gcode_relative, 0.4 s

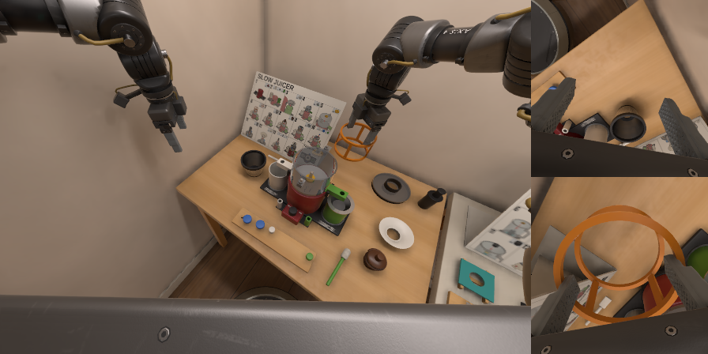R 646 -309 226, 1 0 -100, -97 -26 -1, 90. L 550 258 293, 0 0 -100, 99 14 0, 90. Base. Head 1 53. Camera 124 1 670, 60 1 -80, 2 -100 0

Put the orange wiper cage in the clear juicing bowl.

T1 G91 G1 X-42.4 Y35.7 Z77.8 A0.1 B0.1 C0.0 S96.1
